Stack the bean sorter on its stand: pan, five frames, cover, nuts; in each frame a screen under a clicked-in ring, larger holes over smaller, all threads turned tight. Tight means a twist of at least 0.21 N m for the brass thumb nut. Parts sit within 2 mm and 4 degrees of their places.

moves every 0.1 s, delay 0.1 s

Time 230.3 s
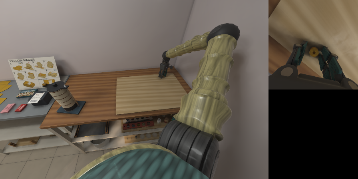C545 R581665471500600500419500441049e599536366 E456543

R493499498500499500460
R493499498500499500460
R493499499500499500465
hold
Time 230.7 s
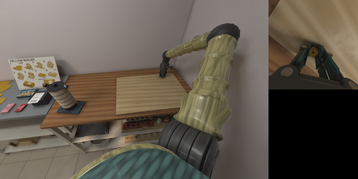C545 R581665471500600500419500441024e599536366 E456543

hold
hold
hold
R492485497500498500500
R489470496500496500500e504520505
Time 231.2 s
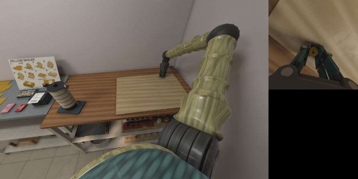C545 R581664471500600500419499441024e600535365 E456543

R477464491500491499500e503514503
R464468485500485499500
R456476482500482499500
R454483481500480500500
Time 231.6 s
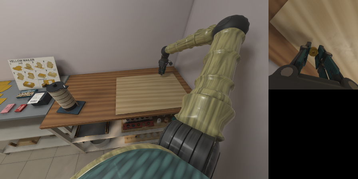C545 R571651466500600500430500429024e597524360 E456543

R455485482500480500500e492514513
R457486482500480500500e491513513
R457487482500480500500e498519512
R459488483500480500500
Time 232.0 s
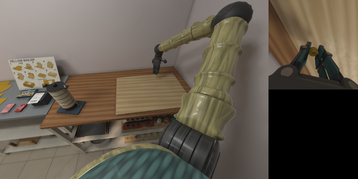C545 R554645459501600500454501411024e592516360 E456543

R460487483499481501500
R461488484499481501500
R462489485500481501500e505521510
R463490484500481500500e504518509
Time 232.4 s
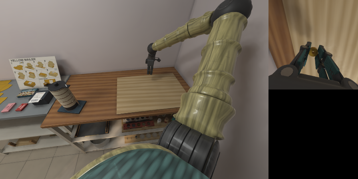C544 R539638453501600500482500402024e592514364 E456543

R464490484499481500500e502516509
R464490485499480501500
R465491486499481501500
R466491486500481501500
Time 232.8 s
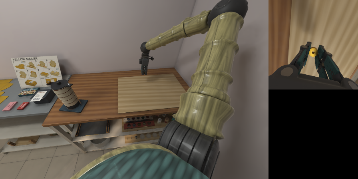C543 R526632450501600500512500401024e593514370 E456543

R466491485500481501500e494503505
R467491486499481501500e493501504
R466490485499481501500e489498504
R461487482500481500500e486495504
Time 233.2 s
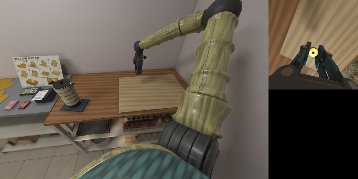C543 R511628444500600500540500408024e589513373 E456543

R459484479501481500500
R459484478500481500500
R458484478500481500500
R459485480500481500500
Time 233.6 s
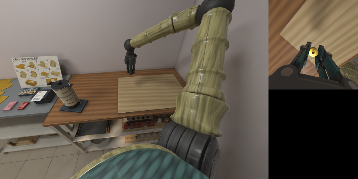C544 R493622435500600500565500424024e579509373 E456543

R460487481500480501500e485501506
R463488483500481501500e486502506
R465488485500481501500e482499505
R465489485499481501500e479497504
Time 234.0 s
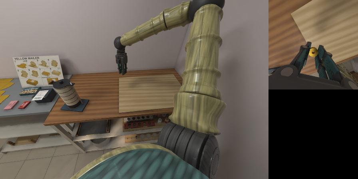C543 R477616429501600501584500446024e572508377 E456543

R462487482499481500500e477496503
R460485479500481500500e476496503
R460485480501481500500
R462487482500481501500
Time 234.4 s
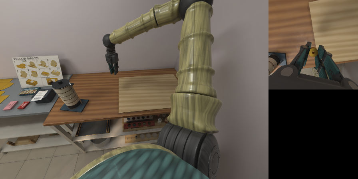C543 R460611421501600500596499473024e561505378 E456543

R463488483500481501500
R462487483500481500500
R461486481500481500500e474500502
R461486480500481500500
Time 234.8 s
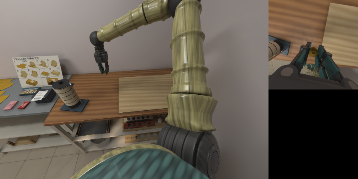C543 R443605413501600500600499502024e548504378 E456543

R462487482500481501500
R462487482500481501500
R460487479500481500500
R459487475500481500500e468500498
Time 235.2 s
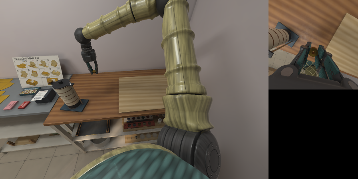C543 R426599405500600500595500531024e535503377 E456543

R459489470500483500500e469500497
R461493464500486501500e468498494
R464497459500490501500e469495491
R469501456500494500500e472495491
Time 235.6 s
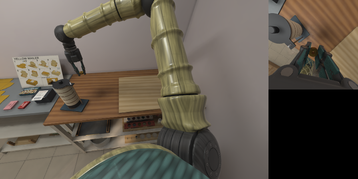C543 R408595391500600500585500553024e521501375 E456543

R476505462e477496492
R483507472e482498494
R492505486499500501500e491500497
R498502496
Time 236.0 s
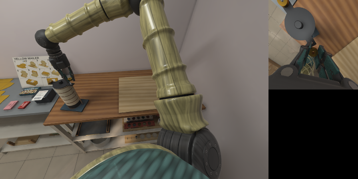C543 R399598377501600501583499556024e513500372 E456543

hold
hold
hold
hold
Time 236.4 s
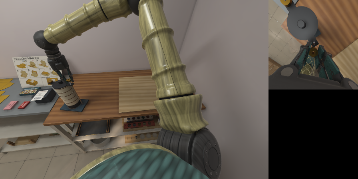C543 R399598377500600500583500556024e513500372 E456543

hold
hold
hold
R494503506
R489507511
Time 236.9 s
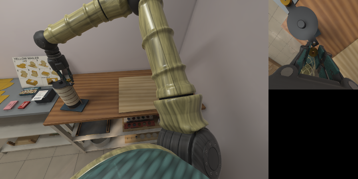C543 R398598377500600500583500556024e512501372 E456543

R491509508
R496507503
R501506500
R501506499
